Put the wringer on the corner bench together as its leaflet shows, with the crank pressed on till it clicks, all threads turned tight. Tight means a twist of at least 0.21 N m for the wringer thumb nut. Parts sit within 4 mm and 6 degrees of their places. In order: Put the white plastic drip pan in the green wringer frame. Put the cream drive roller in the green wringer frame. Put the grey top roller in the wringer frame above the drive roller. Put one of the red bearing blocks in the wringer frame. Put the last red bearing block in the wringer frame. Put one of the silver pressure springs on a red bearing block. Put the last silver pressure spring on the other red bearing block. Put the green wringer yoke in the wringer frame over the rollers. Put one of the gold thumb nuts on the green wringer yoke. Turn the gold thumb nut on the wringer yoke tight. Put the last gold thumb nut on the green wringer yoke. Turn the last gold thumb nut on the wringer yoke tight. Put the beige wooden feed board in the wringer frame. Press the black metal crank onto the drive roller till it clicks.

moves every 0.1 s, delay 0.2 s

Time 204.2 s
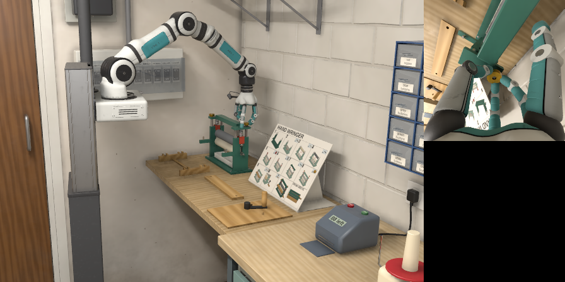C514 R543623841501600500600499499024t500482645i595469643m511516645r489518646l406470643e469506794

R499499497500492500500t500500499m500501499r499500499
R499499498500472500500t500500499r499500499
R499499498500456500500t500497499m501502499r497503500
R499499499499450500500t500494500i507497495m503503500r496503501l495498496
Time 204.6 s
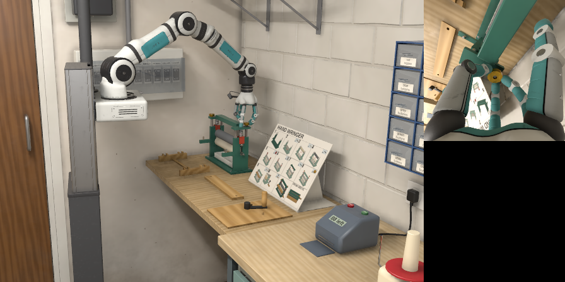C514 R543623841501600500600499507028t500479646i597469641m513519646r489520646l401468641e469506794

R499499499499448500500t500494501i511496492m504503500l491497493
R499499499500448500500t500496501i511496492m503503501r497501501l491497493
R499498499500449500500t500499501i510497491m501500501r499499500l489496491
R499498499500449499500t500503501m499498501r502496500
